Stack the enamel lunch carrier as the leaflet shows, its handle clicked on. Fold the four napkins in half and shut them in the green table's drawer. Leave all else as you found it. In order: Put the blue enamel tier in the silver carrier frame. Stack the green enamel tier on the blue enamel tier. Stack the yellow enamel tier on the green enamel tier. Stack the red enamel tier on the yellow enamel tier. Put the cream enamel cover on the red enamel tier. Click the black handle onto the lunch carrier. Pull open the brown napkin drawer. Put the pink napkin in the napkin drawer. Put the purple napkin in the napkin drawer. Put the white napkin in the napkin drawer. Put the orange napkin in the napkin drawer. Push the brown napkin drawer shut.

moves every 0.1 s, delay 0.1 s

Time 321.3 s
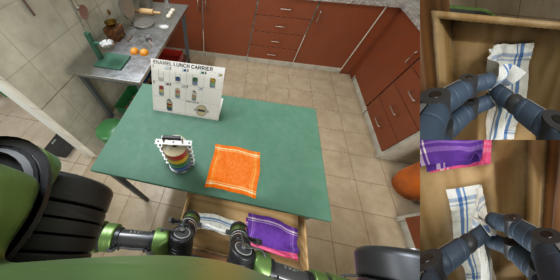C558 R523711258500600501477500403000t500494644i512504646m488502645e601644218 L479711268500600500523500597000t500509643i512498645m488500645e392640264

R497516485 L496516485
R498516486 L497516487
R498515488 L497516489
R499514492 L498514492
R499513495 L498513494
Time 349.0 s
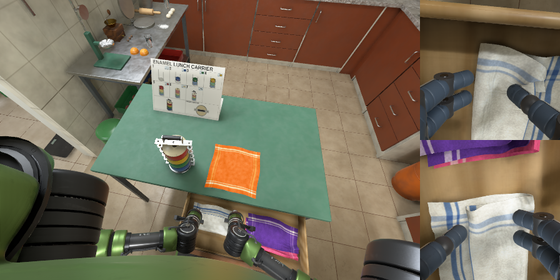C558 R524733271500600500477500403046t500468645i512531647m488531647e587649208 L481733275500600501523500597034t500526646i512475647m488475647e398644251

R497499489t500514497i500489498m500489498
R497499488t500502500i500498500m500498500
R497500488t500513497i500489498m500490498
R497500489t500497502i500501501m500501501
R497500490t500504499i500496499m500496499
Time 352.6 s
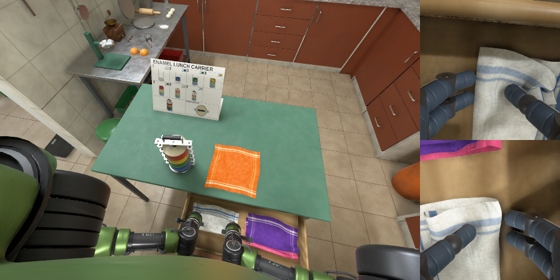C558 R523736263500600502478502402027t500479646i512523647m488523647e593646218 L482736274500600502522498597026t500522646i512479646m488478646e401643254

Rt500505500i500494500m500494500 Lt500495500i500505500m500505500
Rt500505500i500495500 Lt500495500i500505500
Rt500505500i500495500m500495500 L499502500500500500500t500495500i500505500m500505500
Rt500505500i500495500m500495500 Lt500495500i500505500m500504500
Rt500505500i500495500m500495500 Lt500495500i500505500m500505500
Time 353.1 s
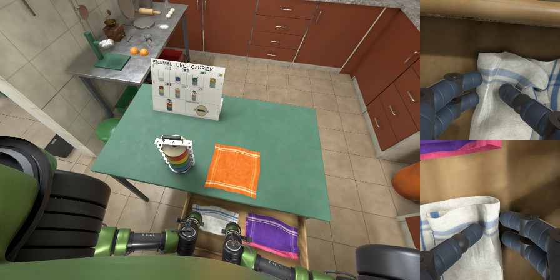C558 R522736263500600502478502402015t500485646i512517646m488518647e593646218 L482736274500600503522497597014t500516646i512485647m488484646e401643254

Rt500505500i500495500m500495500 Lt500495500i500505500m500505500
Rt500505500i500495500m500495500 Lt500495500i500505500m500505500
Rt500505500i500495500m500495500 Lt500495500i500505500m500505500
Rt500506500i500495500m500495500 Lt500495500i500505500m500505500
Rt500506500i500495500m500495500 Lt500499500i500505500m500505500
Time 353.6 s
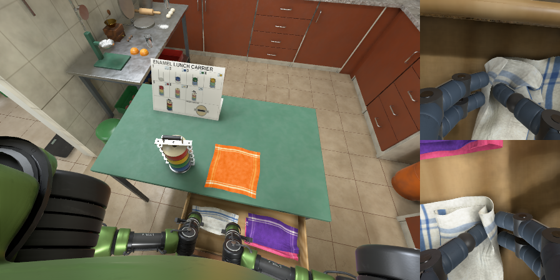C558 R521738263500600503477503403004t500491646i512513647m488513647e591649217 L481738274501600503523497597003t500511646i512492647m488490647e399645254

Rt500506500i500494500m500494500 Li500506500m500506500
Rt500500499i500493499m500494499 Lt500500499i500506499m500507499
Rt500499499i500493499m500494499 Li500507499m500507499
Ri500493499m500493499 Lm500507499
Li500502499m500502499
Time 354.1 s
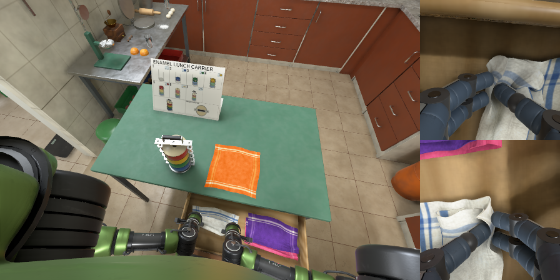C558 R522736263500600503478503402000t500491646i512508647m488507647e593646218 L482736274501600503522497597001t500513646i512496648m488494648e401643254

Ri500494500m500494500 Lt500484493i500512494m500512494
Ri500493499m500494499 Lt500470483i500522487m500523487
Lt500464475i500529481m500530481
Rt500509496i500493497m500493497
Rt500524487i500482490m500482490 Lt500468477m500526483
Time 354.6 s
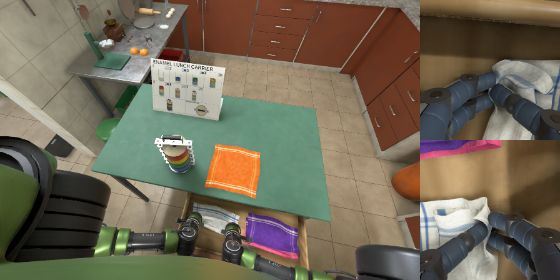C558 R522735263500600502478502402000t500489646i512506648m488504648e593646218 L482736274500600503522497597000t500508643i512498646m488498645e401643254

Rt500535476i500472483m500473483
Rt500538473i500469481m500469480
Rm500470480
Rt500534475i500471482
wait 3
R502502500
R502501500 L498499500
R502499500 L498498500
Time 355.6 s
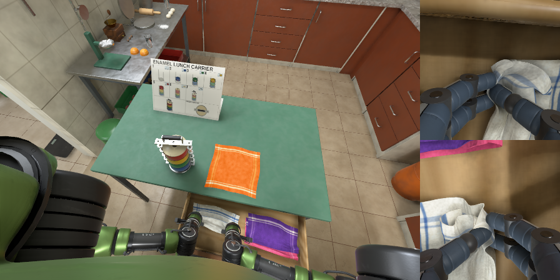C558 R522736263500600503478503402000t500493644i512504646m488503647e593646218 L482736274500600503522497597000t500508643i512498646m488498645e401643254

R502497500 L498496500
R502495499 L499495500
R502493500 L499493500
R502491501 L500491501
R502489503 L500489502
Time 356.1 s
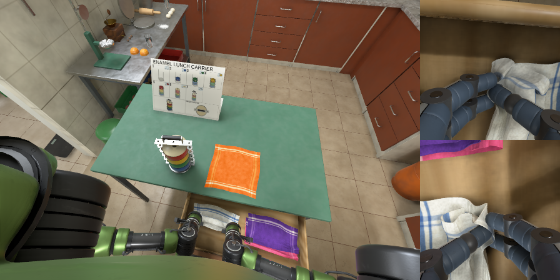C558 R521736263500600503477503403000t500493644i512504646m488503647e592648216 L481736274500600502523498597000t500507643i512498646m488499645e398645254

R502488504499500500500 L500487503t500469479
R502487505 L500486503499499500500
R502486506 L500486503
R502486506499500500500 L500485503
R502486506 L500486504499500500500
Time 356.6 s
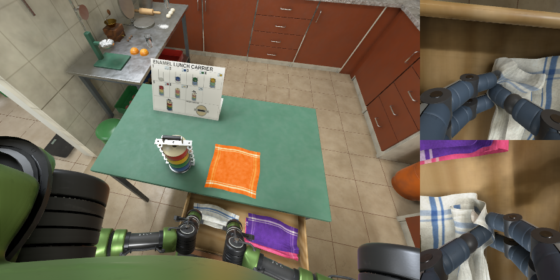C558 R522730265500600501478501403000t500493644i512504646m488503647e592648213 L481730275500600501522498597000t500507643i512498646m488499645e397644251

R501487505 L500486503
R501488504 L500488503
R501491503 L500491502
R501494502499500500500 L500494502
hold
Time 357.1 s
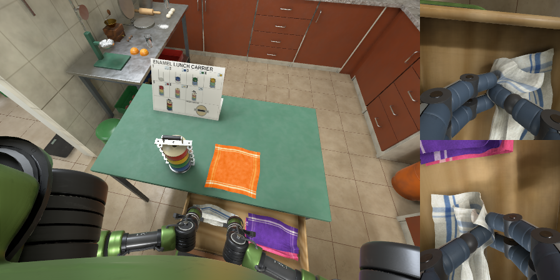C558 R522726267500600501477501403000t500493644i512504646m488503647e592647211 L481726276500600501523499597000t500507643i512498646m488499645e396643249

L500499500
hold
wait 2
R501499501 L500499500
R501497502 L500497502
R502493504 L501493504
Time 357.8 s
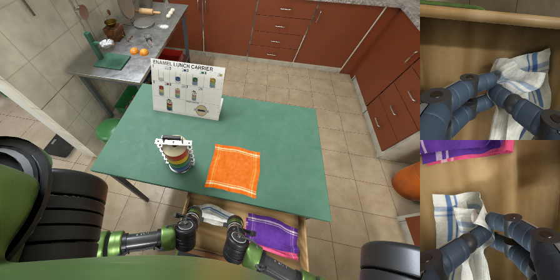C558 R522725267500600500478500403000t500493644i512504646m488503647e591647210 L481725277500600501523499597000t500507643i512498646m488499645e396643248

R502490505 L501489506
R503486507 L501486508
R503484508 L501484509
R503483509 L501483510
R503483509 L501482510
